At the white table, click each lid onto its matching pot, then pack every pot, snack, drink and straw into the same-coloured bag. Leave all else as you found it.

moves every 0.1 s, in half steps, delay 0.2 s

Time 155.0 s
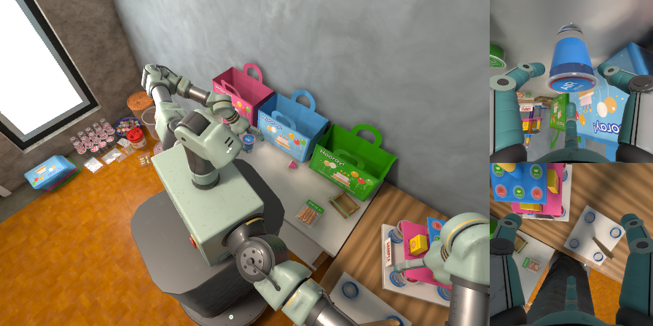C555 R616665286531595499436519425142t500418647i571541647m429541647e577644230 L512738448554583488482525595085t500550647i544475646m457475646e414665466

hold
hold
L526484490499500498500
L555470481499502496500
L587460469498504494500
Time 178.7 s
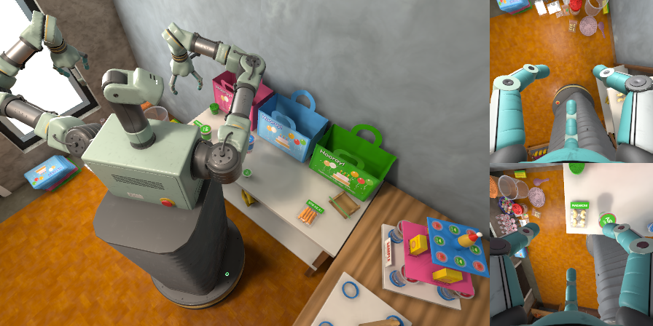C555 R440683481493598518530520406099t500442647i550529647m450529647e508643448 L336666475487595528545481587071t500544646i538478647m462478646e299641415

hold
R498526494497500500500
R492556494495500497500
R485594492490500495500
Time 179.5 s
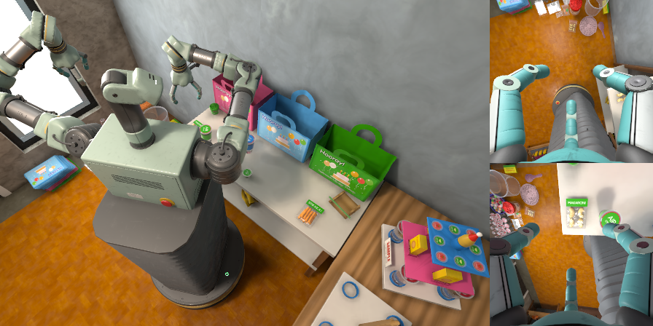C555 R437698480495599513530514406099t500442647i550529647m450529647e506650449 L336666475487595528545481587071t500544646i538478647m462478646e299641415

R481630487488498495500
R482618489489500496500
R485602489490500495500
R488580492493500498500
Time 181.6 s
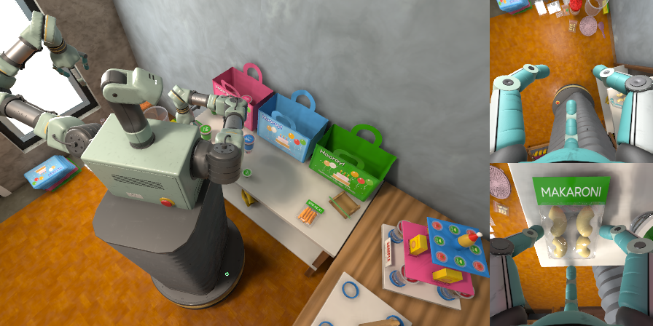C555 R431754477500600500530500405085t500449647i545526647m458524647e494689445 L336666475487595528545481587071t500544646i538478647m462478646e299641415

Ri494495499
Rt500508499i493494499m506496499
R503498497t500509500
R503480500t500509500i494493500m505497500
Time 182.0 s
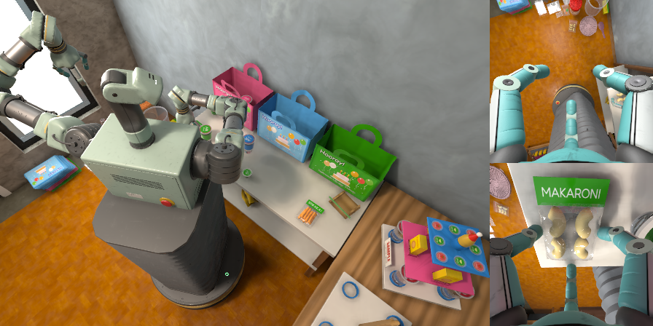C555 R431755477500600500530500405082t500447646i542525646m461522646e494689445 L336666475487595528545481587071t500544646i538478647m462478646e299641415

R501448507t500507500
R510408515i493492500
R527376519500504500500
R556364512499512498500
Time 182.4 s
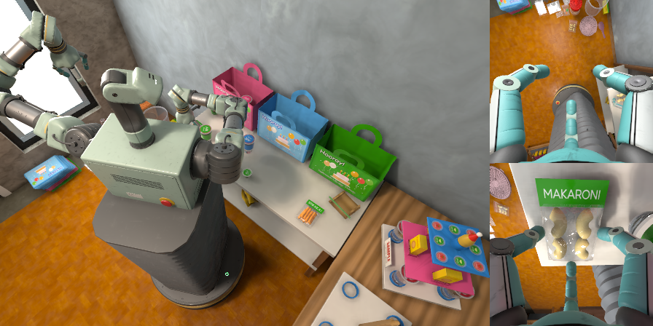C555 R431752477500600500530500405075t500450647i541526647m467519646e494687446 L336666475487595528545481587071t500544646i538478647m462478646e299641415

R584368498499518498500i495492499
R608380480499524498500
R621394465500528500500e617448482
R628402454500530500500
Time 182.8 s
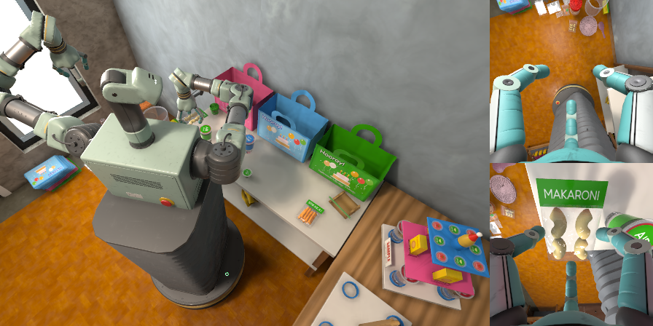C555 R438732479500600500525500403074t500450647i540525647m467519646e501673449 L336666475487595528545481587071t500544646i538478647m462478646e299641415

R632410450502532499500
R634414446500532497500i496492499
R635416445499532498500
R635418445499532498500
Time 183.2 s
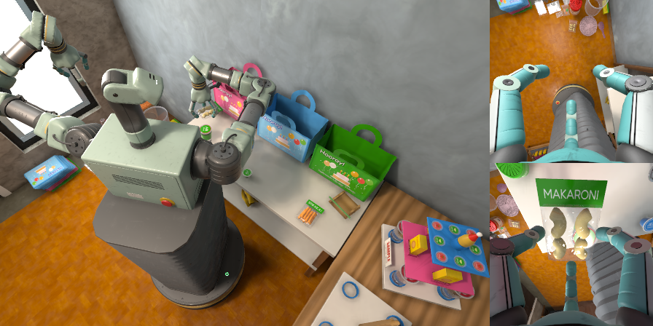C555 R458716473500600501509501400073t500450647i540524647m467519646e522665444 L336666475487595528545481587071t500544646i538478647m462478646e299641415

R635418445500532500500
R637420444500532500500
R637422444500532500500e601458412
R638426442499532498500e594460404
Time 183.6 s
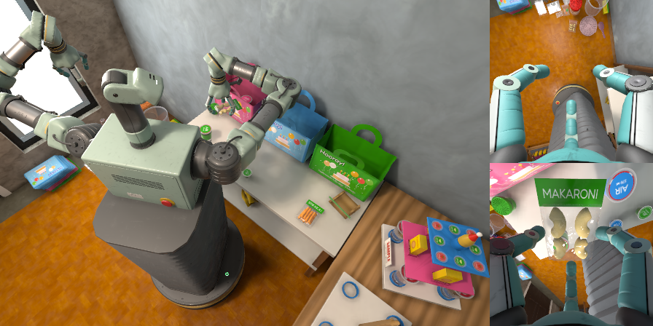C555 R480702464501600501491501400074t500450647i541523647m467519646e542656433 L336666475487595528545481587071t500544646i538478647m462478646e299641415

R640430444499532498500e590466397
R644440443499534498500e585470388
R648452444500534500500e582476378
R652470443500534500500
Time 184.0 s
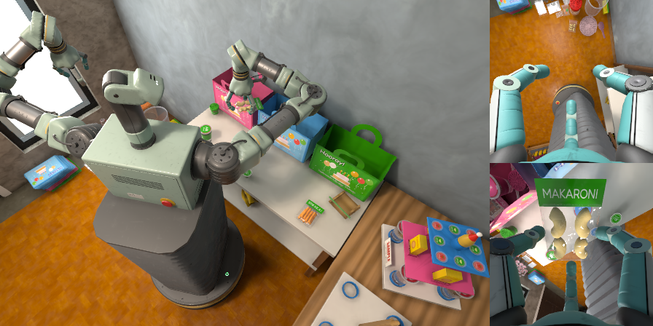C555 R503690455501600501472501404074t500450647i541523647m467519646e559650417 L336666475487595528545481587071t500544646i538478647m462478646e299641415

R654484442500534500500
R657494442500534500500
R657500442500536500500
R655502443500536500500
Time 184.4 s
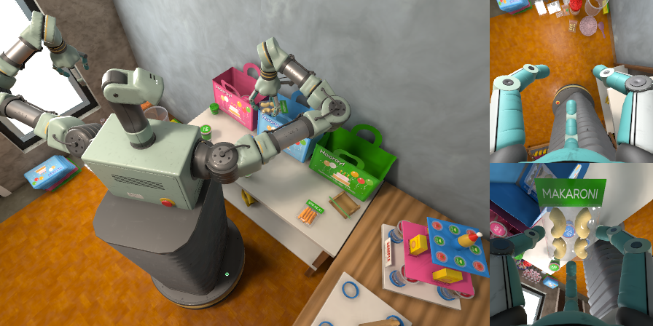C555 R527684446501600501454501411073t500450647i541523647m467519646e572647395 L336666475487595528545481587071t500544646i538478647m462478646e298641415

R655502443500536500500
R655500443499534498500
R655500443499534498500
R655500443500534500500
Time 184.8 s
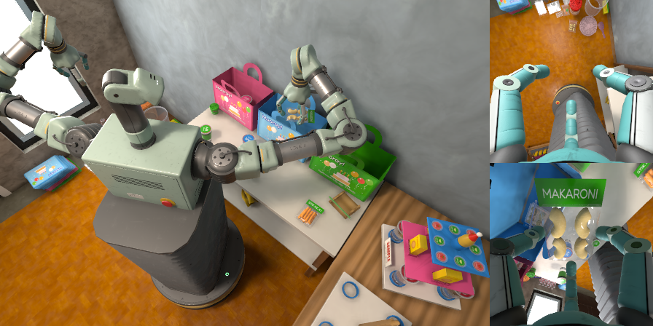C555 R553684436500600501437501422073t500450647i541523647m467519646e578649374 L337666475487595528545481587071t500544646i538478647m462478646e299641415

R654500442500534500500
R654500442500536500500
R654500442500536497500
R652504443500536497500
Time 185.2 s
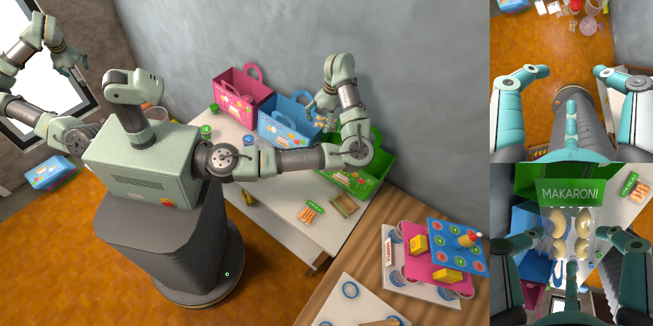C555 R579685427500600500423500436073t500450647i541523647m467519646e579651361 L337666475487595528545481587071t500544646i538478647m462478646e299641415

R652508443500534497500
R642518447499532498500
R625530454499528498500
R593542466499520498500
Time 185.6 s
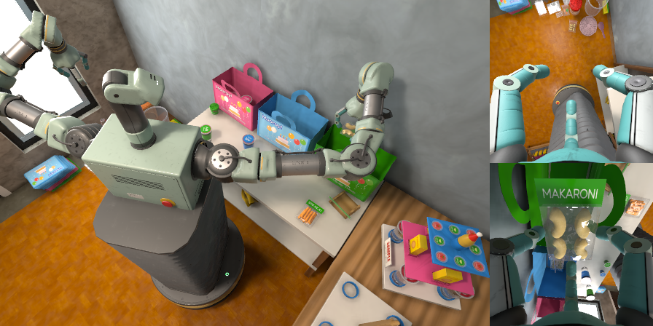C555 R604686417500600501412500453073t500450647i541523647m467519646e579652356 L337666475487595528545481587071t500544646i538478647m462478646e299641415

R559548480500514497500
R530542489
hold
hold
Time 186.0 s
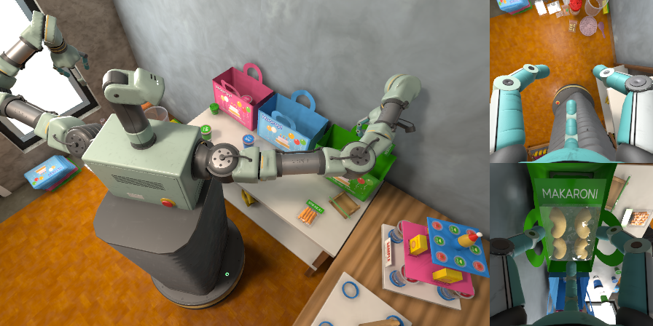C555 R622692410499600500406499465073t500450647i541523647m467519646e580652358 L337666475487595528545481587071t500544646i538478647m462478646e299641415

R497500500
hold
hold
R499530498
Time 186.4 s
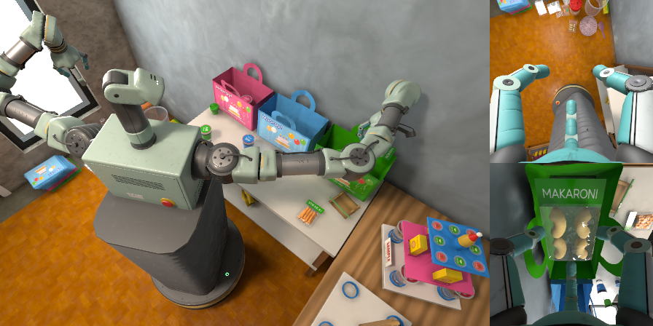C555 R624696410500600500406500467073t500450647i541523647m467519646e580653357 L337666475487595528545481587071t500544646i538478647m462478646e299641415

R497566497
R497610497
R497634497
R499650496
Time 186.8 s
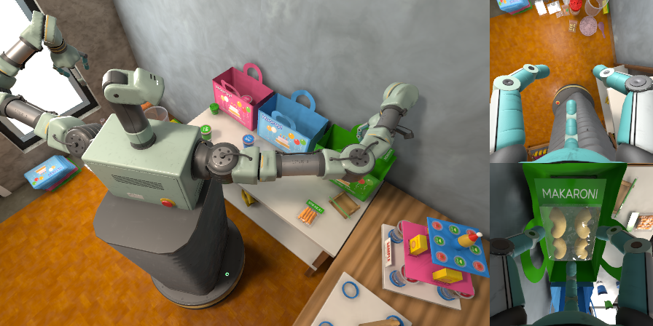C555 R624700410500600500406500467073t500450647i541523647m467519646e580654356 L337666475487595528545481587071t500544646i538478647m462478646e299641415

R497654497 L499498498
R499652498
R499644498
R500628497
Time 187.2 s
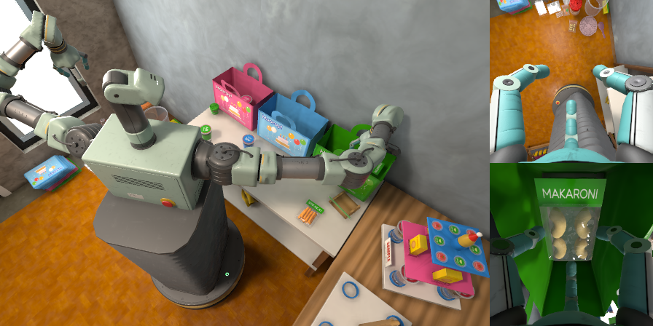C555 R624724410500600500406500467073t500450647i541523647m467519646e580659355 L337666475487595528545481587071t500544646i538478647m462478646e299641415

R499608498
R499580498t500508499i489495498m502499499
R499554498i490495498
R499530498t500504500i495497500m497502501
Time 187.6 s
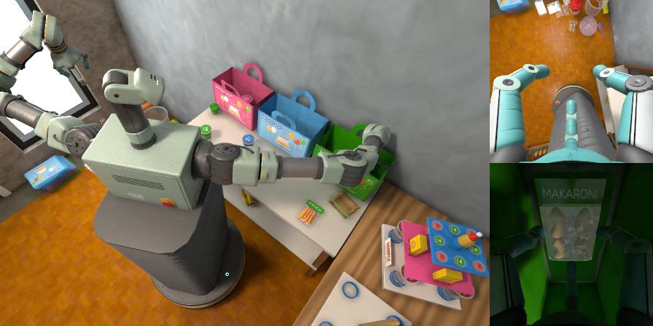C555 R624749410500600500406500467073t500450647i541523647m467519646e579666361 L337666475487595528545481587071t500544646i538478647m462478646e299641415

Rt500497500i505500500m489507501
R499502498t500493500i510502500m484509501
Rt500493500i510503500m486508500
Rt500495500i508503500
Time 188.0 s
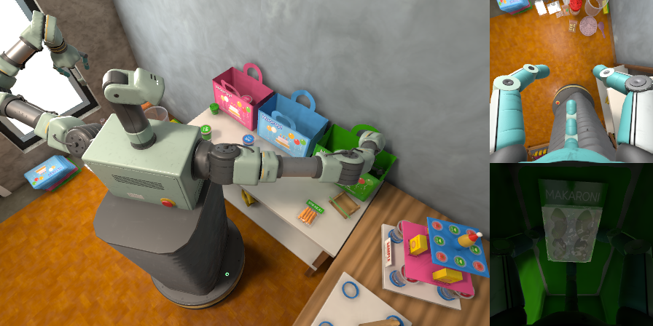C555 R623754410500600500406500467079t500449646i541525647m462522646e579667362 L337666475487595528545481587071t500544646i538478647m462478646e299641415

Rt500498500i503502500
hold
hold
hold
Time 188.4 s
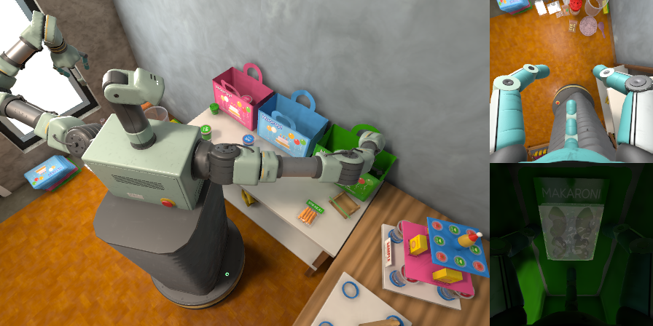C555 R624754410500600500406500467097t500443646i549529647m451528646e579668362 L337666475487595528545481587071t500544646i538478647m462478646e299641415

hold
R496496498
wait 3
R497462500
R497422500
R497378500
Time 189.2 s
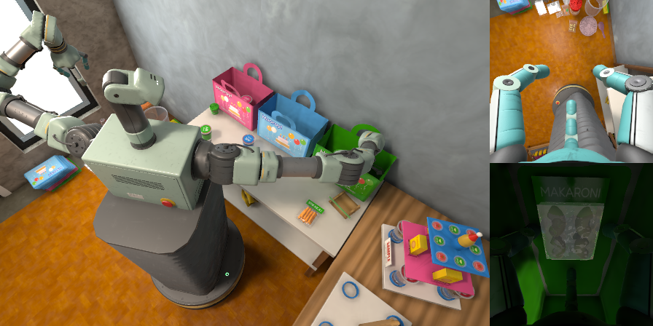C555 R623754410500600500406500467097t500443646i549529647m451528646e579667362 L337666475487595528545481587071t500544646i538478647m462478646e299641415

R497352497
R497336497
R497332497t500505500i497498500m504498500
R500332494500496500500t500513500i490494500m511494500
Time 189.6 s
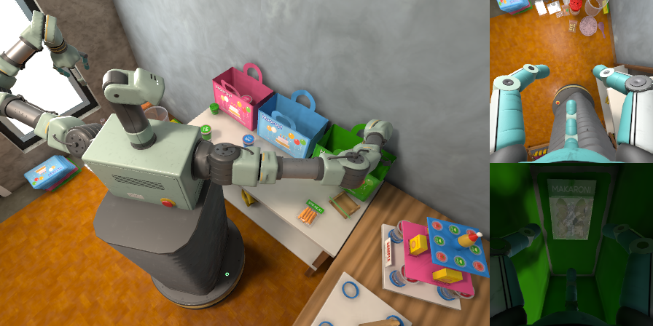C555 R623735410500600500406501467097t500443646i549529647m451528646e580662357 L337666475487595528545481587071t500544646i538478647m462478646e299641415

R501334489500490500500i490494500m511494500
R486342491500470500500t500510500i490494500m510494500
R465354499502448499500t500502500i496497500m504497500
R430384524500430497500t500502500
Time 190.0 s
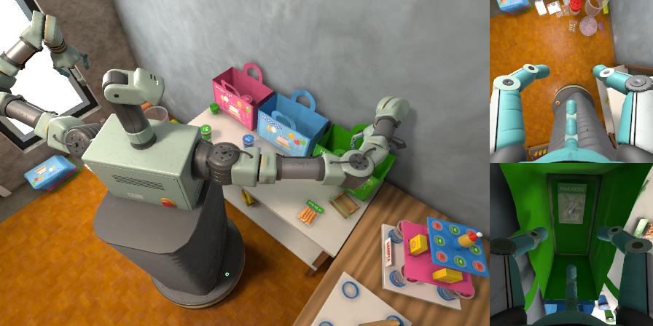C555 R624708409501600501407501463075t500455647i540524647m460523646e580657354 L337666475487595528545481587071t500544646i538478647m462478646e299641415

R402414546502420496500t500503500i497498500m503498500
R377446563500416494500t500507499i492496499m507496499
R362466570500416494500t500502500i497499500m502499500e500486518 Le501502502
R352480571500418494500t500499500i501500500m499501500
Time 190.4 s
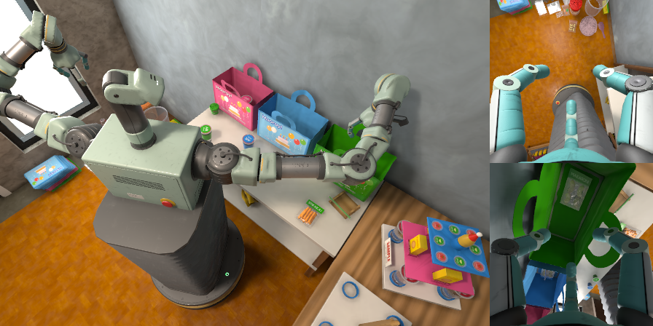C555 R613689414502600502428503431066t500459647i536521647m464520646e579654354 L337666475487595528545481587071t500544646i538478647m462478646e299641415

R347486568502418496500
R344490565502420496500i502501500
R344494565500420494500
R344496565500422494500
